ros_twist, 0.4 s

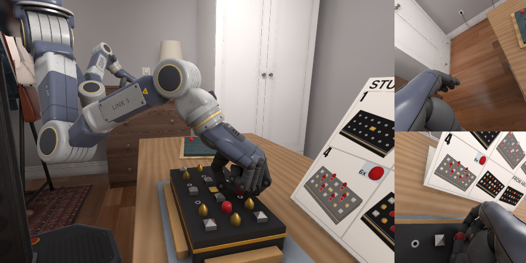R 364 -676 53, 0 0 -100, 62 -78 0, 4, tips 18 33 106, 18 59 108, 6 45 65, -10 42 58, -22 41 52. L 401 175 194, 0 -1 -100, -100 0 0, 96, tips 15 12 123, 21 -106 124, 4 -106 125, -13 -107 122, -28 -104 102. Base. Camera 108 -942 248, 51 83 -21, 85 -52 0

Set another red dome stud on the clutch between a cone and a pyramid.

right_twist: {linear: {x: 0.000, y: -0.002, z: -0.014}, angular: {x: 0.00, y: 0.00, z: 0.00}}
right_gripper: {position: 0.000}
right_thumb: {thumb_x: 0.000, thumb_y: 0.000, thumb_z: 0.000}
right_index: {index_x: 0.000, index_y: 0.000, index_z: 0.000}
right_middle: {middle_x: 0.000, middle_y: 0.000, middle_z: 0.000}
right_ring: {ring_x: 0.000, ring_y: 0.000, ring_z: 0.000}
right_little: {little_x: 0.000, little_y: 0.000, little_z: 0.000}
left_twist: {linear: {x: 0.000, y: 0.000, z: 0.000}, angular: {x: 0.00, y: 0.00, z: 0.00}}
left_gripper: {position: 0.096}
left_thumb: {thumb_x: 0.000, thumb_y: 0.000, thumb_z: 0.000}
left_index: {index_x: 0.000, index_y: 0.000, index_z: 0.000}
left_middle: {middle_x: 0.000, middle_y: 0.000, middle_z: 0.000}
left_ring: {ring_x: 0.000, ring_y: 0.000, ring_z: 0.000}
left_little: {little_x: 0.000, little_y: 0.000, little_z: 0.000}
cmd_vel: {linear: {x: 0.000, y: 0.000}, angular: {z: 0.000}}
